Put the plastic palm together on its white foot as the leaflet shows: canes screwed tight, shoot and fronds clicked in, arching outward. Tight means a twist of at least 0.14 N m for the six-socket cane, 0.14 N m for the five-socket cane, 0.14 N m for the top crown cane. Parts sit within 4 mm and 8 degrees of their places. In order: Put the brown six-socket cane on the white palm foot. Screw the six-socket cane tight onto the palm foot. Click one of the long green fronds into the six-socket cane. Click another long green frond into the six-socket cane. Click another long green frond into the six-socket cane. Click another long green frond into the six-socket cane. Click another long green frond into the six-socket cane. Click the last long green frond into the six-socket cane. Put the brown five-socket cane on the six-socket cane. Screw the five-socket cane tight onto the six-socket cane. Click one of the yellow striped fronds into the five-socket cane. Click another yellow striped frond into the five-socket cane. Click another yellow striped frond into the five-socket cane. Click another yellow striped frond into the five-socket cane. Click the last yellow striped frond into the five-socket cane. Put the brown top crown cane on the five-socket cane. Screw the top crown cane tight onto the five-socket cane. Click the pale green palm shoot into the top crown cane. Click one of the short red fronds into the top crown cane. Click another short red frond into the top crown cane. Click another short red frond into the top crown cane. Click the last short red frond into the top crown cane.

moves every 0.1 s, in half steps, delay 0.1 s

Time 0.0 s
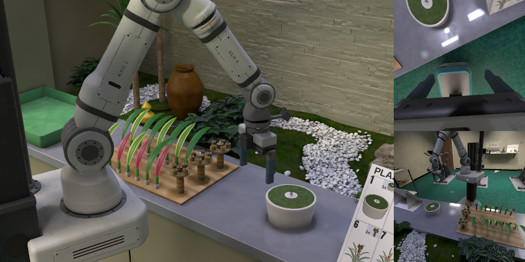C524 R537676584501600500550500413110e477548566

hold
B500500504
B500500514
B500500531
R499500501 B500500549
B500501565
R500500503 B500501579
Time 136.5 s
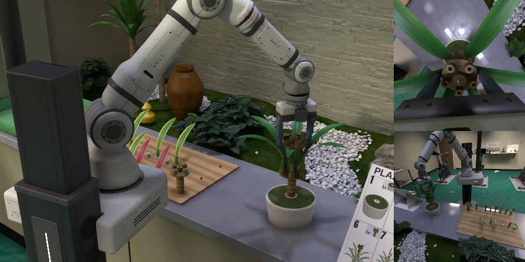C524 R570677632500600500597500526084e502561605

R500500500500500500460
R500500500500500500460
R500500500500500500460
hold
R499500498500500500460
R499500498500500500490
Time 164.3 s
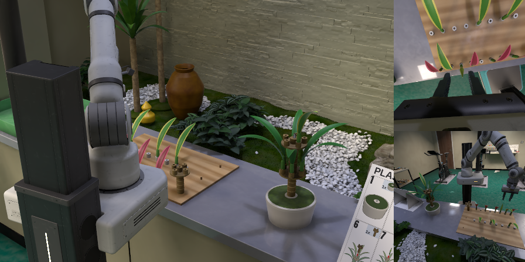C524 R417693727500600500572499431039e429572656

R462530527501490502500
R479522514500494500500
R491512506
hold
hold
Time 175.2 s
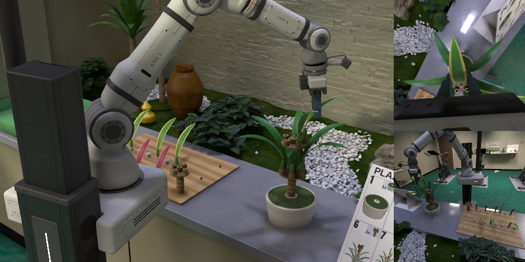C524 R585654631510599500494501400029e499558602

hold
R500502500
hold
R500490500
R500472500
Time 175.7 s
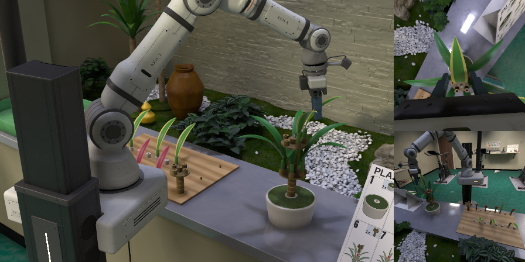C524 R585654631510599500494501400046e500558602

R500450500
R500432500
R491434506501498502500
R478450518501496502500
R456478538498492501493
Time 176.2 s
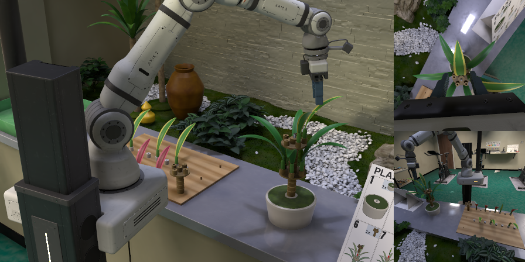C524 R585641632510599500494501400046e496555601

R433500561498488501500
R415518576501484502500
R409528584501480504500
R405536585501478504500
R403542586501476502500
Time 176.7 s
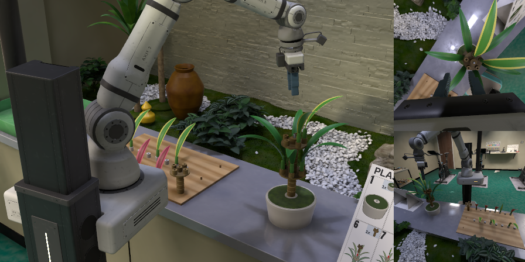C524 R567642648509600501507500400039e486551606

R405544585501474502500
R407544585499474504500
R407548585499474504500
R407550585499474504500
R408550582501472504500
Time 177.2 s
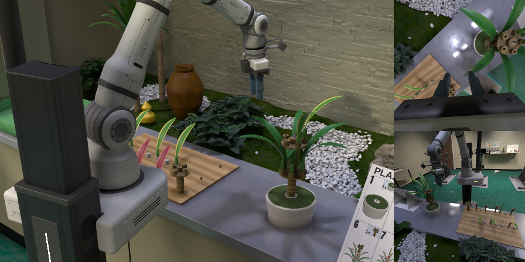C524 R542654671506600502529500404039e478550615

R408552582501472504500
R408554582499472502500
R408556582499472502500
R410556582499474504500
R411558579501474504500
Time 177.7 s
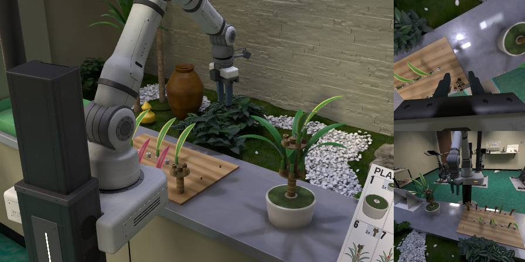C524 R518668693504600501552499415039e473555629

R411560579501474502500
R411562579499476502500
R415564576499478502500
R421566570501480502500
R431562562501484502500
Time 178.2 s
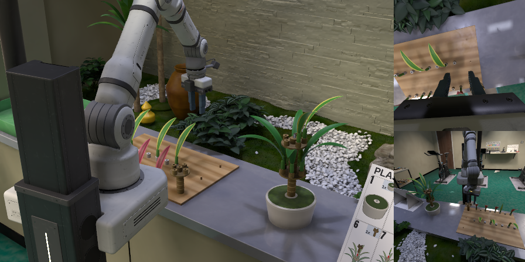C524 R495684714501600500570499429039e467566647

R447556549501488502500
R466548534501492502500
R480536518500494500500
R491522506
R497508503
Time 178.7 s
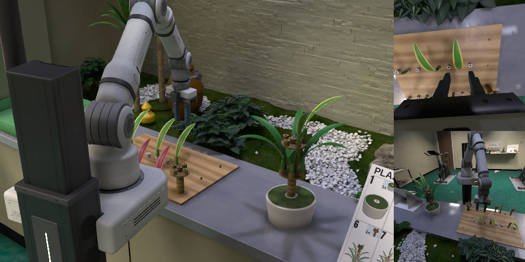C524 R482698725500600500577500436039e462577659

hold
hold
hold
R499512498
R500526500
R500546500
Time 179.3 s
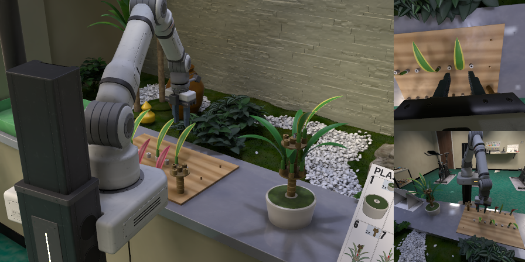C524 R482701725500600500577500437039e462578659

R502558499501500502500
R501562498
R500554500
R500542500
R500534500
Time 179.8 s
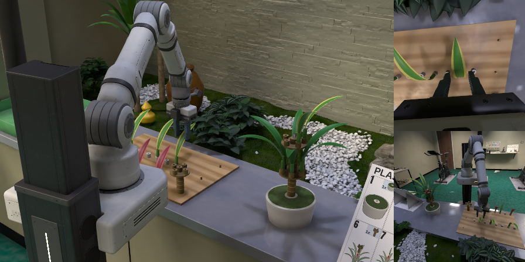C524 R482715725499600500577500437039e464587665

R500524500
R500516500
hold
hold
R500500500500500500461
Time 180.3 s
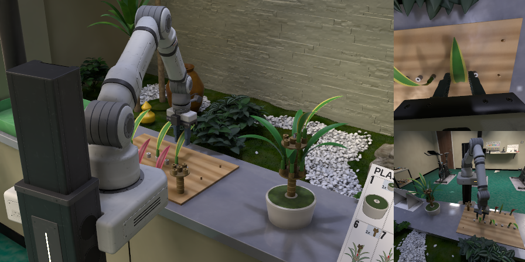C524 R482720726499600500577500437039e465591667

hold
hold
R499498498
hold
hold
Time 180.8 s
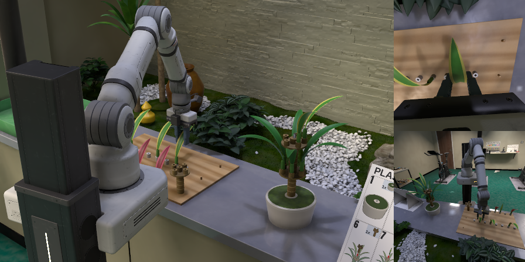C524 R482720726499600500577501437029e465591667

hold
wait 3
R499478498
R499456498500502500500
R504422491499516498500
R509402481499532498500
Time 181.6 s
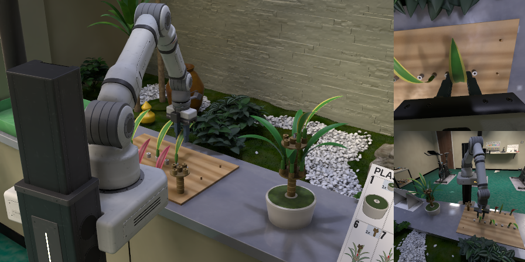C524 R482715725499600500577501436029e464588665

R520390458502552499500
R530394434502566499500
R540404415499576498500
R544414410499580498500
R547424405499584498500
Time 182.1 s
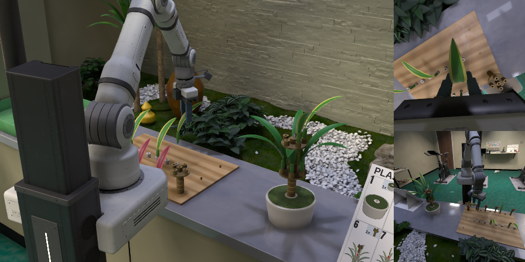C524 R488689712501600502538501408029e464566648

R551432402498588499500
R555440403497590497500
R555444403497592497500
R557448402497592497500
R559450402497592497500
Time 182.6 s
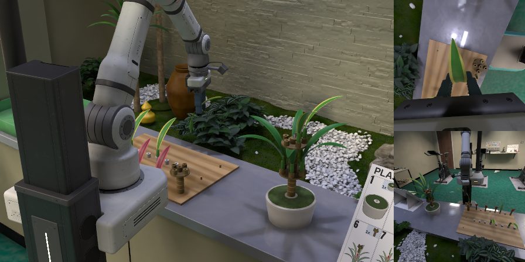C524 R501671687503600499460501408029e466551627

R561454401497594497500
R563456401495594497500
R565458402496594499500
R568460403496592499500
R569462403496592499500
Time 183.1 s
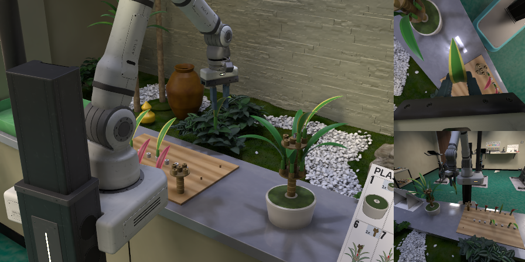C524 R517659661502600495405500469029e466544610

R573464402496590499500
R578466403496586499500
R582468404496584499500
R586472409496578501500
R589478414496570501500
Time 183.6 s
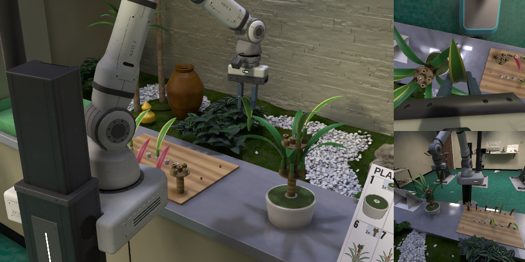C524 R536650636496600493412500547029e471542599

R585486432496556501500
R574496451496542501500
R556502477498528501500
R538508494498518499500
R519506501499508498500
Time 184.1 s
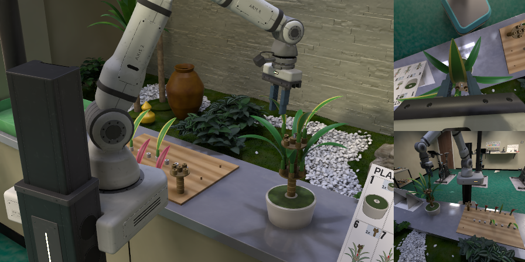C524 R556646620491599494443500582029e482546596

hold
hold
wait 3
R500500500
R501500502
hold
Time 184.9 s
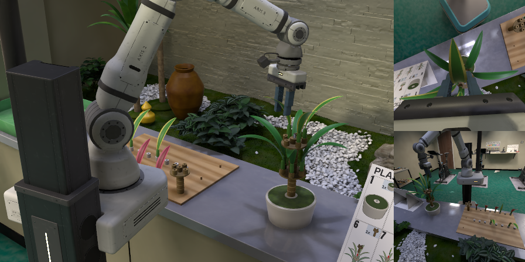C524 R558647620492599494446501584029e484548596

R500500500
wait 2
R501500502
R500502506
R499504511500502500500
R497504511
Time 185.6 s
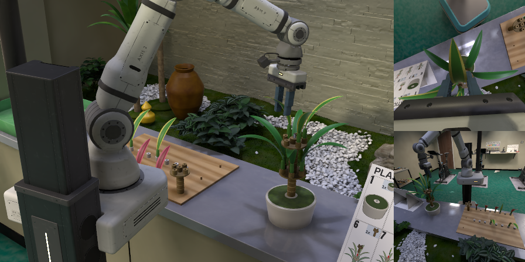C524 R558648621492599494446501584029e485548597

R497504511
R498504509
R498506507
hold
R499504502
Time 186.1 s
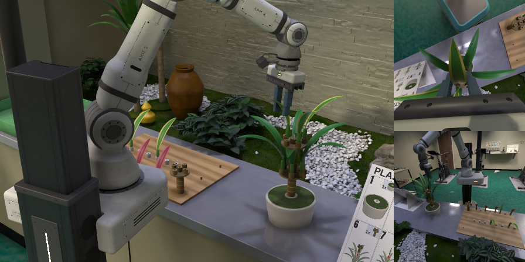C524 R558649624492599494447501585029e485548598

R500506500
R500510500
R500512500
R500512500
R500512500
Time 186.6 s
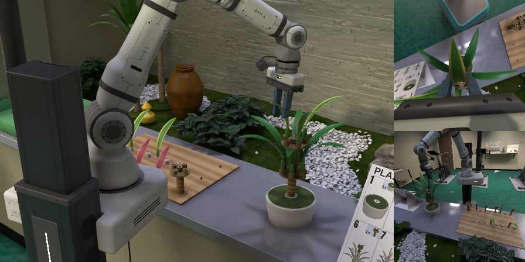C524 R557651624492599494447501585029e486549598

R500512500
R500512500
R500512500
R500512500
R502514501
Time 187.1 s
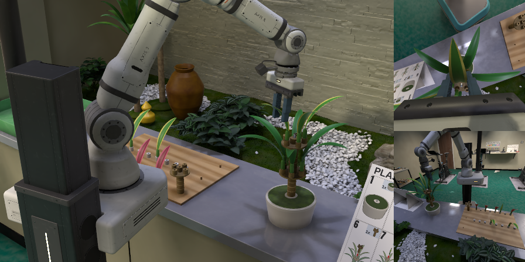C524 R557654624492600494447501585029e487549599

R502518501
R502524501
R502528501
R505500503
R505500503
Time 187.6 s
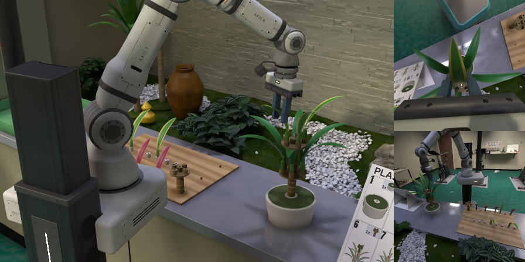C524 R557654624492600494447501585029e487549599

hold
hold
hold
hold
R502496501
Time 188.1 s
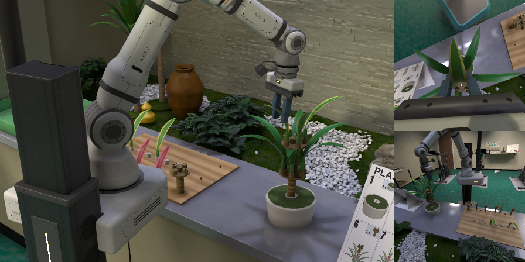C524 R557654624492599494447501585029e487549599

R502492501
hold
R502492501
hold
hold
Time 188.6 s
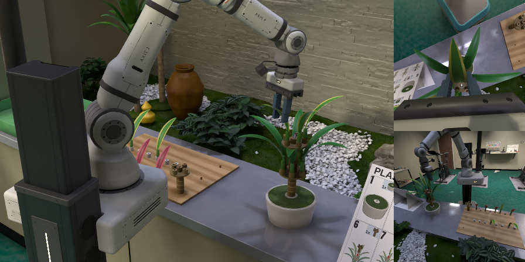C524 R557654624492599494447501585029e487549599

R500496500
R500500500
hold
R502500501
hold
hold
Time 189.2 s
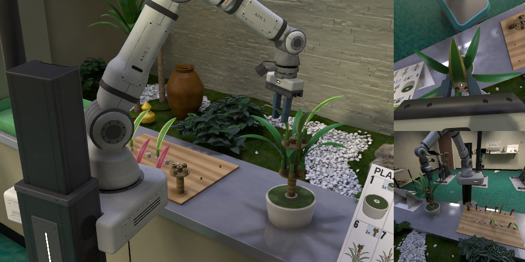C524 R557654624492599494447501585029e487549599

R500500500
hold
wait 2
R502500501500500500517
hold
hold
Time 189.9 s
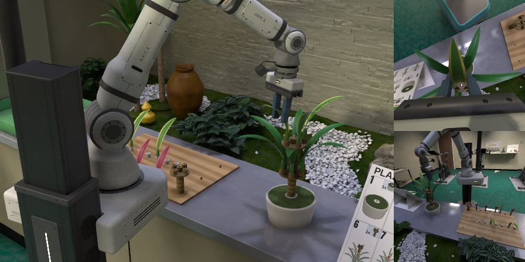C524 R557654624492599494447501585030e487549599

hold
R498500499
R498486499
R500466500
R501436502500494500500
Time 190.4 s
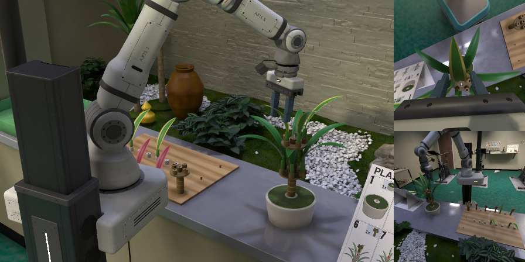C524 R557652624492599494447501585046e487549598

R498408507500482500493
R485400521502470499500
R469410537502460499500
R452436560500450500500
R435464581500444500500
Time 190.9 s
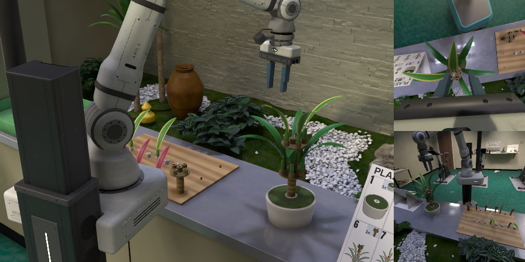C524 R553630630494600493428501569039e477544597

R424494595502436499500
R420514598502430499500
R420530598502426501500
R422542597504424501500
R426550596504420501500
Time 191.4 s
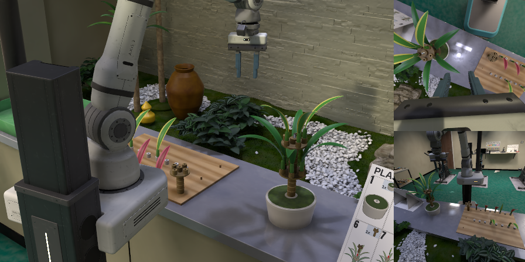C524 R533632654500600492401501514039e467542602

R427554592505418503500
R427558592503418503500
R428560589503418503500
R428562589503416503500
R430564589505416503500
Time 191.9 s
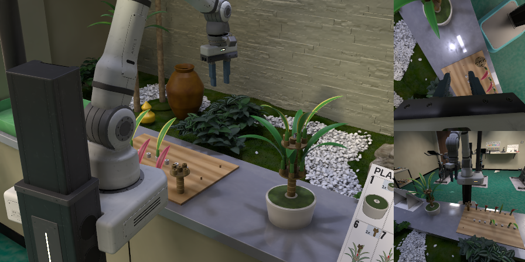C524 R514646678503600495418500443039e464544613

R430566587503416503500
R429566585503416503500
R432570586503418503500
R432572586503420503500
R432574586501420504500
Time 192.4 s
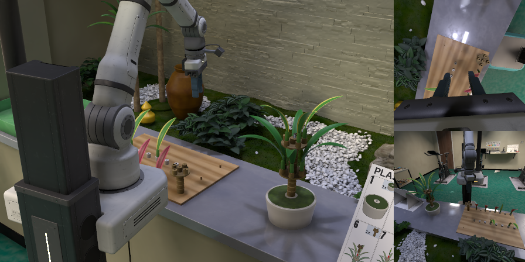C524 R495663701503600499480500402039e462551629

R432574586501422504500
R429576585501426504500
R429578585501428502500
R431578584501432502500
R435576581501440502500
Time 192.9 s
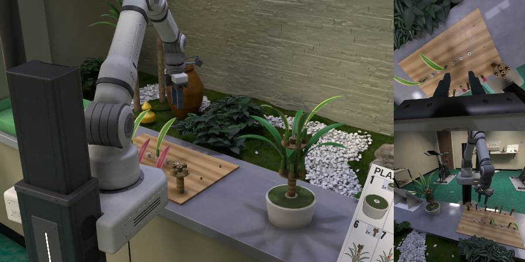C524 R477683724501600500547499412039e458566650

R442570571501450502500
R452558560501460502500
R466544544501474502500
R479530528501484502500
R490516515
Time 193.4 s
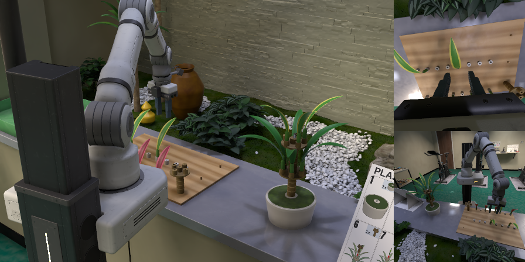C524 R464698739500600499576500435039e453583665

R496504507502496499500
hold
R499500498
hold
R502508499
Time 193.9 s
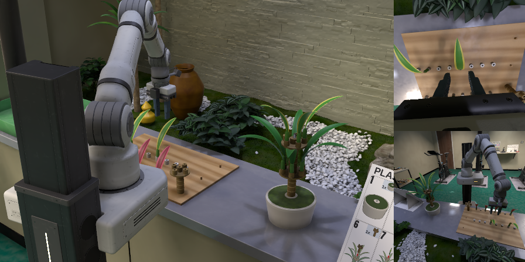C524 R463699741500600500578500437039e452586666

R500520500
R499540498
R499556498
R499562498
R500558500
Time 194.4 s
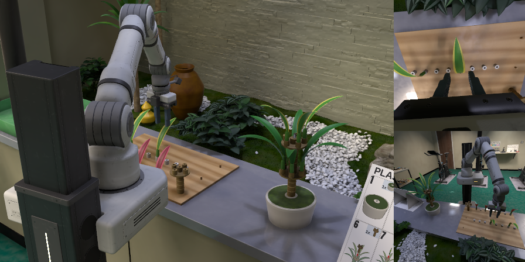C524 R463708740500600500578500437039e453590669

R500546500
R500536500
R500526500
R500516500
R500508500
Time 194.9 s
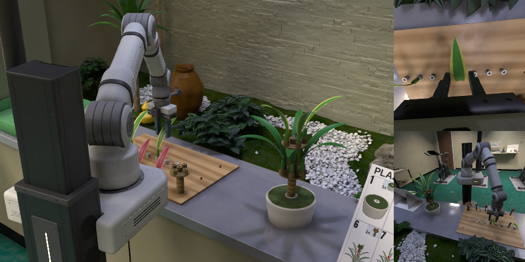C524 R463719741500600500578500437039e453598672

R499504498
hold
R500500500500500500461
R500498500
hold
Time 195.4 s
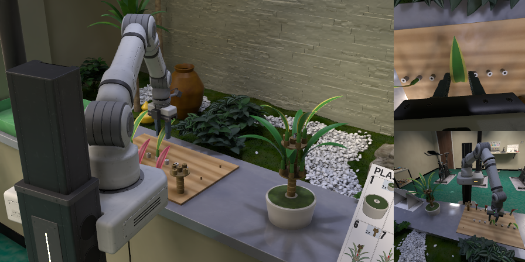C524 R463720741500600500578500437037e453598672

hold
hold
hold
R500482500
R502458499
R507426496
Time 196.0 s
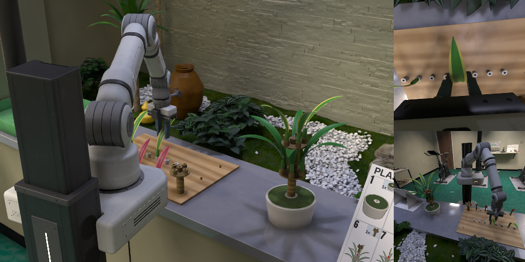C524 R463719740500600500578500437029e453597672

R520404490500498500500
R545394476500496500500
R568396461500494500500
R588406450502494499500
R597418443501494498500
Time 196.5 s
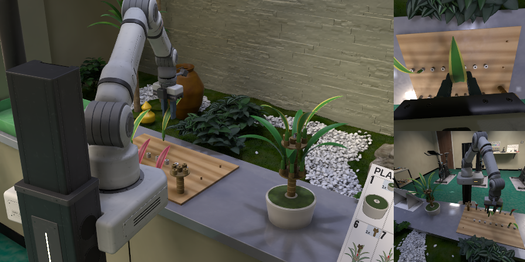C524 R472695736500600501579501439029e457581662

R601428438501494498500
R605434435499492498500
R608442432499492498500
R608446430501492498500
R607450426501492498500
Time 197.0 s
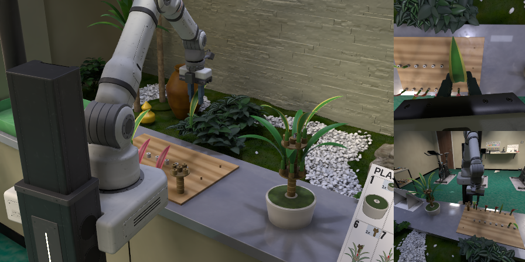C524 R499676719501600503583500444029e468566647

R606452424501492498500
R608456424502492499500
R607458420502492499500
R605460418501492498500
R604460417503492497500
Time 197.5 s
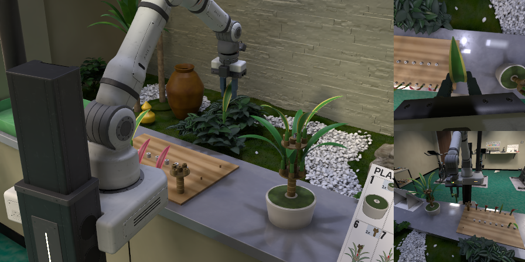C524 R527664699502600505587501451029e478559632

R604464415503492497500
R603466411501492498500
R598466410501492498500
R595468406502494499500
R590472404502494499500
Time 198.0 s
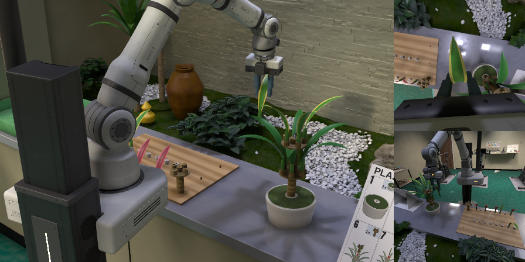C524 R554654676503600508591501458029e487556619

R583474406499494498500
R562478415499496498500
R543484427
R521490445502498499500
R505494464
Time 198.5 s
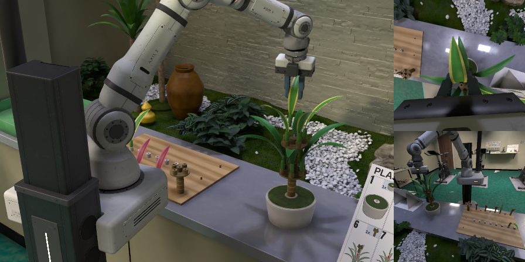C524 R573648653503600509592501461029e494556608

R497498482
hold
R500500500
hold
hold
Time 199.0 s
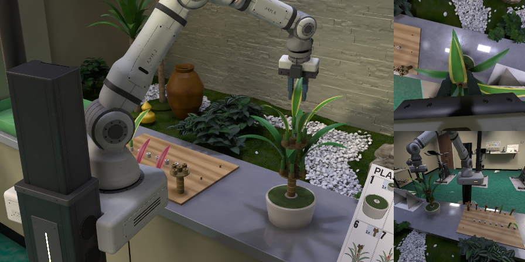C524 R573647648503599510593501462029e493555606

R503502497
R507504494
R509504494
R509504494
R507506494
